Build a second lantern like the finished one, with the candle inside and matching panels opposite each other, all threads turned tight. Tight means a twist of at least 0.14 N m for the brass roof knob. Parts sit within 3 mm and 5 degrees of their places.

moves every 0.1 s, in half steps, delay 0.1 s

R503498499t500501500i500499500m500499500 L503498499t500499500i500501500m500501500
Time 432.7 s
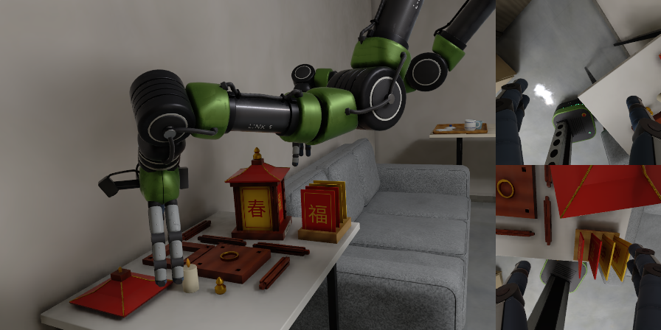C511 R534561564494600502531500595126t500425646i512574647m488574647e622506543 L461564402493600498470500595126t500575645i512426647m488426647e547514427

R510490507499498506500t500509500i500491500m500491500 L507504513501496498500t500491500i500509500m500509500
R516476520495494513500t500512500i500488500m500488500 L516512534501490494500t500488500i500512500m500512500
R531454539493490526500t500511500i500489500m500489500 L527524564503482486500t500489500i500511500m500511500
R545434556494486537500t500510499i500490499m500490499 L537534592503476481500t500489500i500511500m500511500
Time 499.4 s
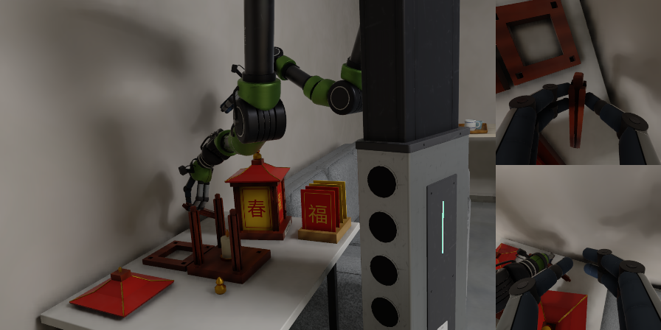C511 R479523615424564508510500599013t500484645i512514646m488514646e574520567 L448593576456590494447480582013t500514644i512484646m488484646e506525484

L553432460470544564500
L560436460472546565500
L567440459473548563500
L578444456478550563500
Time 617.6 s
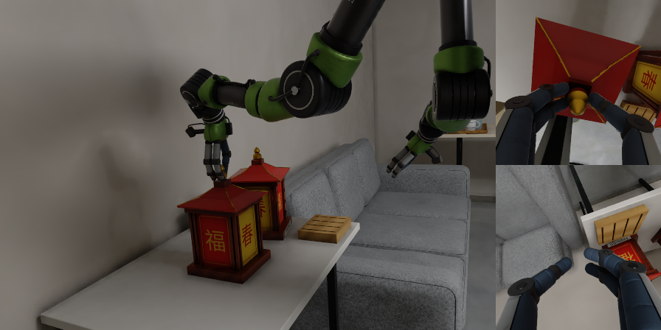C511 R612583582443576532437485423016t500483645i512516647m488516647e607519470 L476561525500600499518501598025t500522645i512479646m488480646e532510444

L501498498502398501500
L503498499502418501500m500499500
L502498501502448501500
hold
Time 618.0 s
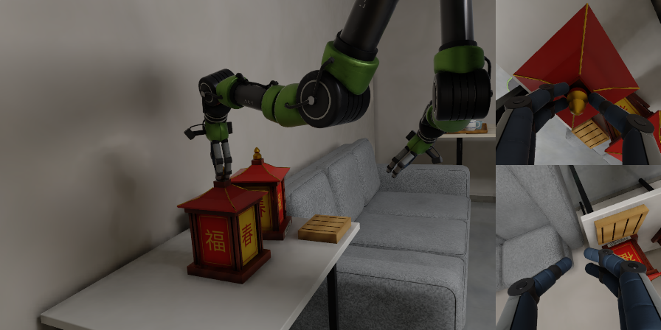C511 R612583582443576532437485423016t500483645i512516647m488516647e608519470 L476561525500600500461500592025t500522645i512479646m488480646e537513442

L501498498
hold
hold
hold
L502498496500502500500t500497501i500504500m500505500
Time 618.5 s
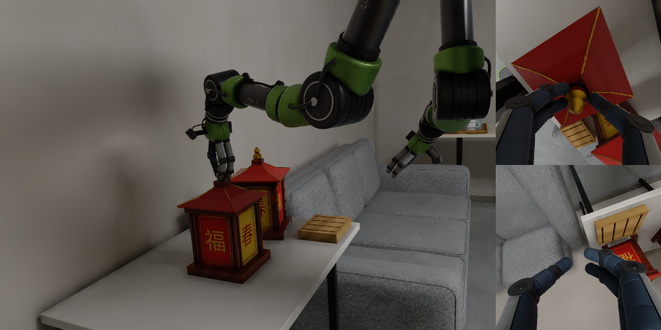C511 R612583582443576532437485423016t500483645i512516647m488516647e608519470 L476561525500600500455500589025t500522645i512479646m488479647e538513442

L502500496500504500500
L501500498500508500500t500496500i500504500m500502500
L501500498500512500500t500501500i500504500m500499500
L501498498500524500500t500499499i500499500m500501499
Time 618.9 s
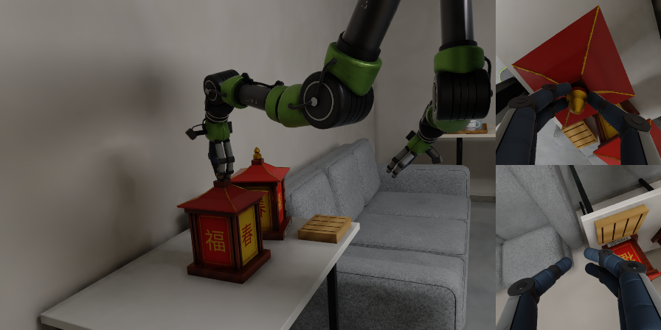C511 R612583582443576532437485423016t500483645i512516647m488516647e608519470 L476561525500600500458500591021t500520646i512483647m488480647e538513442

L501498498500542500500t500496499i500502500m500505499
L503498499500578500500t500495499i500502499
L503498499500610500500m500503499
L504500497500632500500
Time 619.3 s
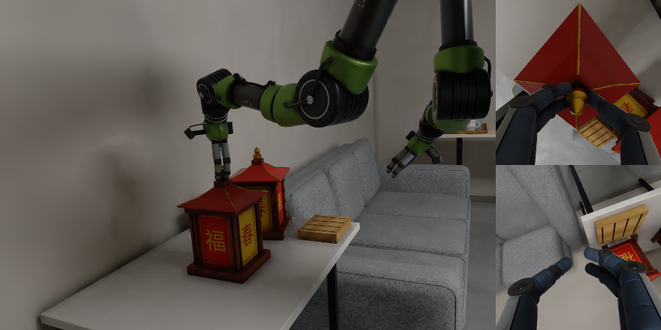C511 R612583582443576532437485423016t500483645i512516647m488516647e608519470 L476561525500600499496501600020t500519645i512483647m488481647e534512443

L503500499501640498500m500503499
L503500499501642498500
L503498499501644498500t500495498m500504499
L504498497501644498500t500496499
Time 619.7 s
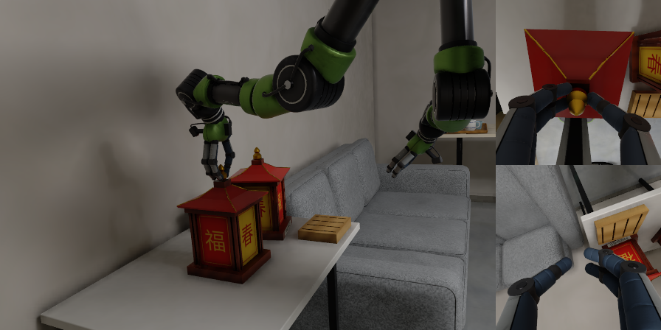C511 R612583582443576532437485423016t500483645i512516647m488516647e607519470 L477561525499600499571501571020t500519645i512483646m488481646e524503450

L503498495501640498500
L505498496501622498500
L505498496501598498500t500495498i500503499
L504498497499560497500
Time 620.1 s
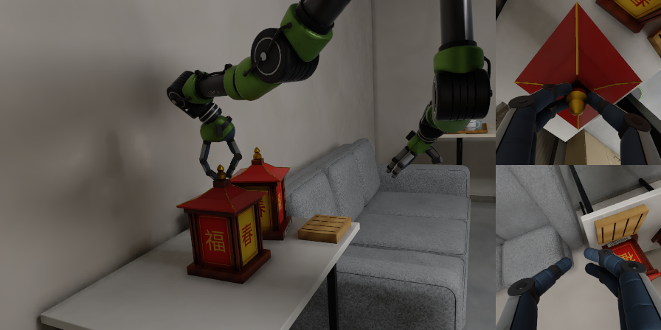C511 R612583582443576532437485423016t500483645i512516647m488516647e607519470 L477561525500600500600500504020t500519645i512483646m488481646e517489461

L502498496498530499500t500496499i500502499m500503499
hold
hold
Li500502500
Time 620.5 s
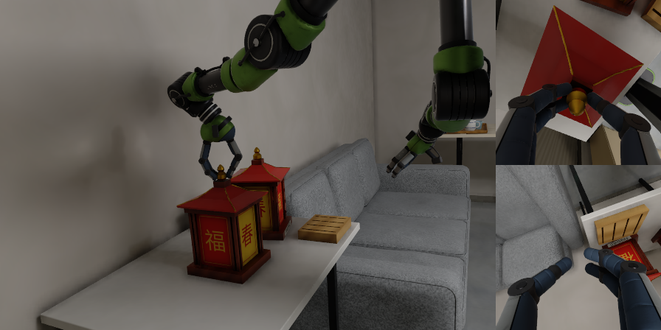C511 R612583582443576532437485423016t500483645i512516647m488516647e607519470 L477561525500600499600500491020t500519645i512483646m488481646e515485464

hold
L501498498502490501500t500498500i500501500m500502500
L501498498502476501500t500501500i500500499m500501500
L501498498502450501500t500501500i500498500m500499500
L502498496500420500500t500502500i500497500m500497500
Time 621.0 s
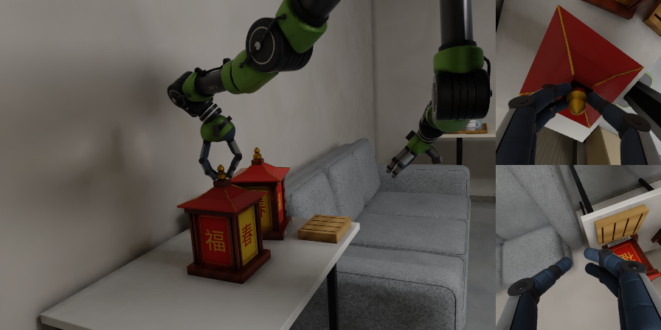C511 R612583582443576532437485423016t500483645i512516647m488516647e607519470 L477561525500600500600500503022t500520646i512483646m488481647e516488461

L502498496501396498500
L502498496503384499500m500499500
L501498498503380499500
L501498498503378499500
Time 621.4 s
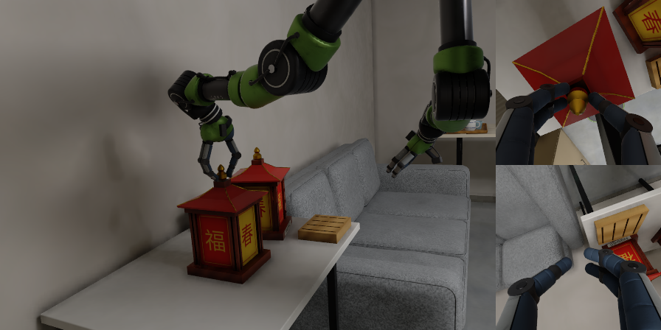C511 R612583582443576532437485423016t500483645i512516647m488516647e607519470 L477561525500600500578500562026t500522646i512480646m488478647e523501451

L501498498503378499500
L503498499502378501500t500501500
L503498499500380500500i500499500
L503498499500380500500
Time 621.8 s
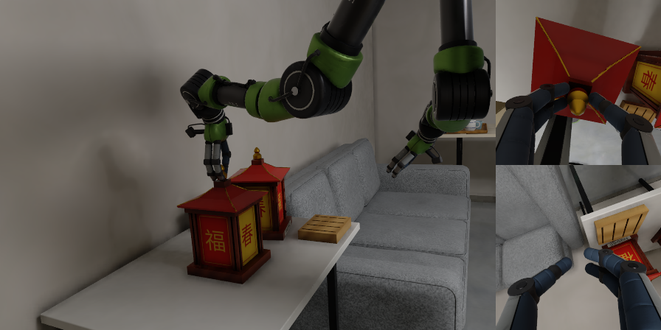C511 R612583582443576532437485423016t500483645i512516647m488516647e607519470 L476561525500600500517500599026t500522646i512480646m488479647e532510444

L501498498502390501500i500499500
L500498500504406502500
L502498501504432502500
L502498501502462501500
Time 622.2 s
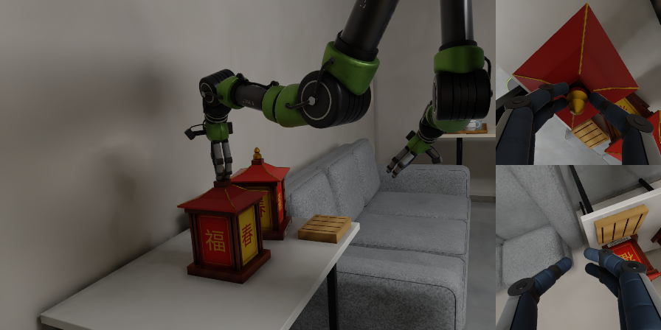C511 R612583582443576532437485423016t500483645i512516647m488516647e608519470 L476561525500600501460499592027t500523646i512479646m488479647e537513442

hold
hold
hold
L502498496
Lt500495500i500504500m500505500
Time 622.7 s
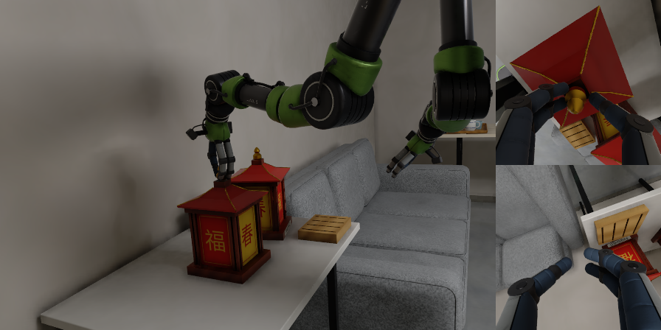C511 R612583582443576532437485423016t500483645i512516647m488516647e608519470 L476561525500600501454499589027t500523646i512479646m488479647e538514442

L502498496500502500500t500494500
L502500496500504500500t500494500i500505500m500505500
L501500498500508500500t500498499i500501500m500501499
L501500498500512500500t500496498i500503499m500504498
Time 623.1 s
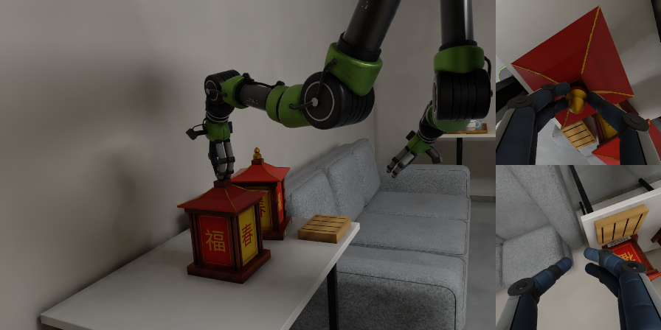C511 R612583582443576532437485423016t500483645i512516647m488516647e608519470 L476561525500600500456499590021t500519646i512481647m488481647e538514442

L501498498500524500500t500494497i500504498m500505498
L501498498500542500500
L504498497500578500500i500504499
L504498497500610500500
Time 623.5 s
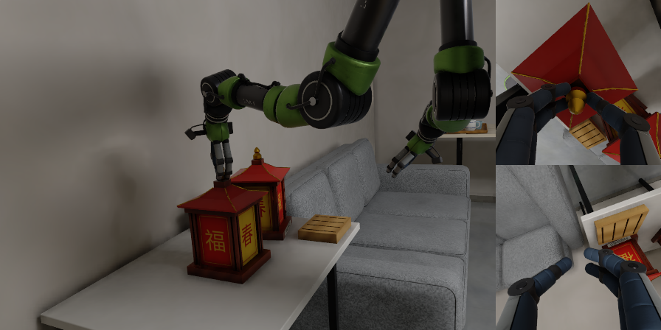C511 R612583582443576532437485423016t500483645i512516647m488516647e608519470 L477561525500600500478500598019t500518645i512482646m488482646e536513442

L504498497501632498500
L501498498501640498500
L501498498501644498500
L501498498501644498500
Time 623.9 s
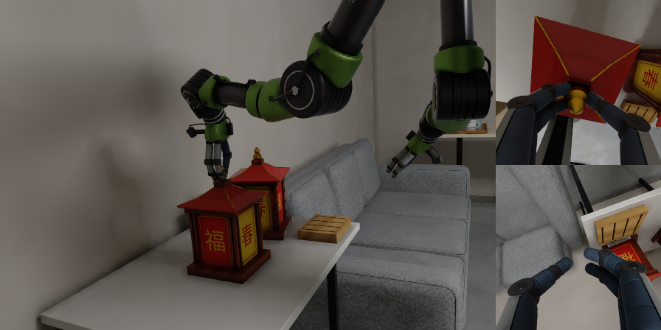C511 R612583582443576532437485423016t500483645i512516647m488516647e607519470 L477561525500600499554501584019t500518645i512482646m488482646e527506448

L504498497501644498500
L502498496501640498500
L504496497501622498500
L503496495501598498500
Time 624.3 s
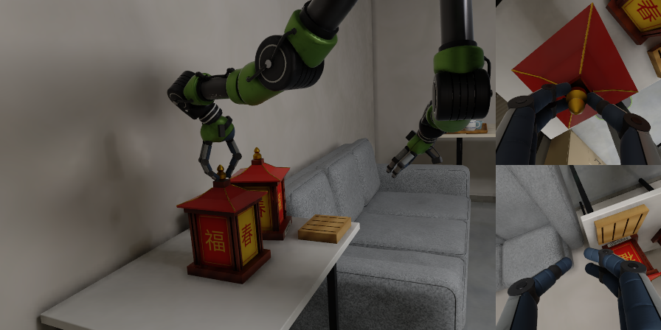C511 R612583582443576532437485423016t500483645i512516647m488516647e607519470 L477561525500600500598500518019t500518645i512482646m488483646e518492459

L505496496498562499500
L502496496
hold
hold
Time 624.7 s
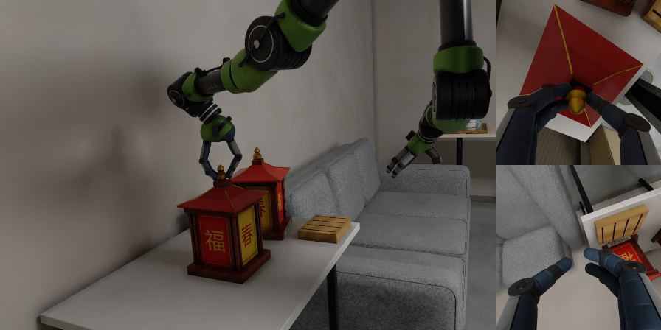C511 R612583582443576532437485423016t500483645i512516647m488516647e607519470 L477561525500600499600500491019t500518645i512482646m488482646e515485463

hold
L502498496500484500500t500496499i500503499m500503499
L501498498502464501500t500499500i500501500m500501500
L501498498502432501500t500501500i500499500m500499500
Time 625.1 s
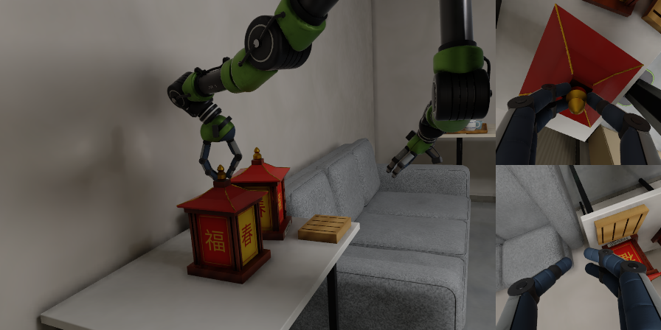C511 R612583582443576532437485423016t500483645i512516647m488516647e607519470 L477561525500600499600500499020t500519645i512482646m488482646e516487462

L501498498502406501500t500502500i500497500m500498500
L502498496501388498500t500502500m500497500
L501498498501382498500m500498500
L501498498501380498500
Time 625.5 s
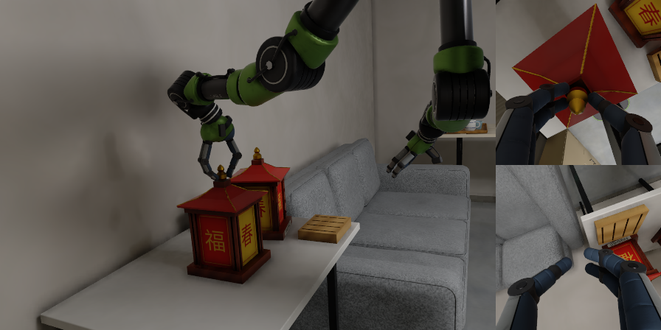C511 R612583582443576532437485423016t500483645i512516647m488516647e607519470 L477561525500600499583500555025t500521646i512479646m488480647e522499453

L501498498503378499500
L501498498502378501500
L503498499502378501500
L503498499502380501500t500500499
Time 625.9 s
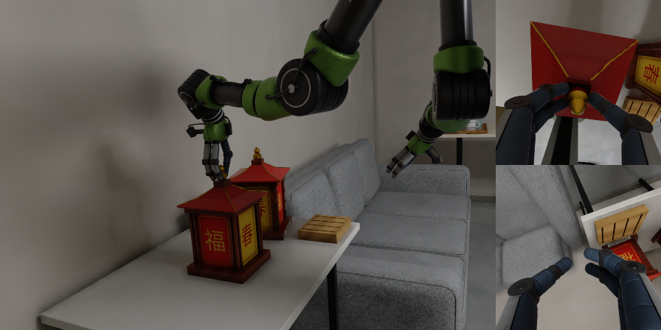C511 R612583582443576532437485423016t500483645i512516647m488516647e607519470 L476561525500600500526500597025t500522646i512479646m488479647e530509445

L503498499502382501500
L501498498502398501500t500501500
L500498500502418501500
L501498498502448501500
